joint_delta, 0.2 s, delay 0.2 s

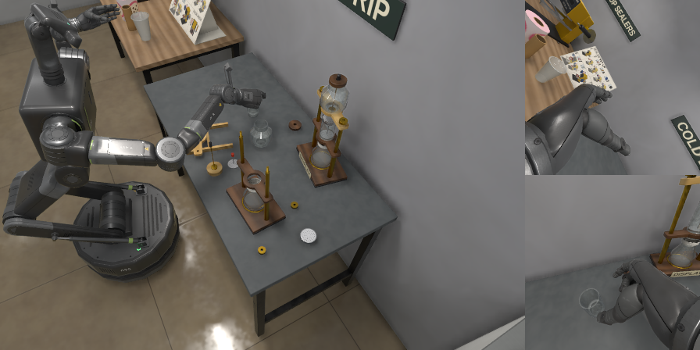R joints 85 11 -69 64 47 -49 84, 724 59 165, 16 66 -74, 97 -24 0, 54, tips 15 -1 125, 15 94 125, 6 44 75, -10 40 66, -22 39 60. L joints -7 22 110 143 91 -79 87, 200 492 367, 95 -30 11, -31 -95 7, 96, tips 15 12 123, 21 -106 124, 4 -106 125, -13 -107 122, -28 -104 102. Torso joints 179. Base. Camera 496 -1075 1138, 14 59 -79, 97 -23 0

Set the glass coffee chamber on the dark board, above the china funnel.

R481435484446418528590499t500500499m500500500r500500500l501501500 L500500501501501500501500 B500500500
